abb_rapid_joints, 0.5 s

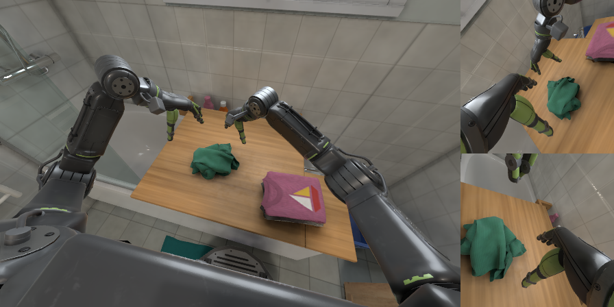R joints 63 4 -60 75 48 -71 11, 553 95 914, 1 -1 -100, 67 74 0, 96, tips 15 -9 124, 21 102 126, 4 103 125, -12 103 122, -28 101 104. L joints 41 47 -14 122 67 -98 10, 439 236 1017, -1 0 -100, -84 54 1, 96, tips 15 12 123, 21 -106 124, 4 -106 125, -13 -107 122, -28 -104 102. Torso joints 411. Base. Head 12 52. Camera 97 18 1373, 60 13 -79, 21 -98 0
T_ROB_R: MoveAbsJ [63.4,4.3,-59.9,75.3,48.4,-70.8,10.6], vmax, fine, tool0;
T_ROB_R: g_MoveTo 96.0;
T_ROB_R: Set_thumb [15.1,-8.7,124.1];
T_ROB_R: Set_index [21.0,101.7,125.5];
T_ROB_R: Set_middle [4.0,103.1,125.2];
T_ROB_R: Set_ring [-12.4,102.8,121.7];
T_ROB_R: Set_little [-27.9,101.0,104.1];
T_ROB_L: MoveAbsJ [40.5,47.1,-14.4,121.9,67.1,-97.7,10.4], vmax, fine, tool0;
T_ROB_L: g_MoveTo 96.0;
T_ROB_L: Set_thumb [15.1,12.0,123.1];
T_ROB_L: Set_index [21.1,-105.6,124.2];
T_ROB_L: Set_middle [4.0,-106.2,125.3];
T_ROB_L: Set_ring [-12.6,-106.9,121.5];
T_ROB_L: Set_little [-28.2,-104.4,102.2];
Set_torso [411.4];
Set_base [0.0,0.0,0.0];
Set_head [12.1,52.0];

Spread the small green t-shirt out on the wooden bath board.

T_ROB_R: MoveAbsJ [64.1,-3.4,-64.1,54.4,59.6,-58.4,-12.3], vmax, fine, tool0;
T_ROB_R: g_MoveTo 86.8;
T_ROB_R: Set_thumb [15.1,-6.5,124.5];
T_ROB_R: Set_index [21.0,99.7,125.6];
T_ROB_R: Set_middle [4.0,101.1,125.2];
T_ROB_R: Set_ring [-12.4,100.7,121.7];
T_ROB_R: Set_little [-27.9,100.2,104.0];
T_ROB_L: MoveAbsJ [35.4,51.3,-9.2,121.5,69.2,-95.5,8.1], vmax, fine, tool0;
Set_base [-0.1,0.0,0.0];
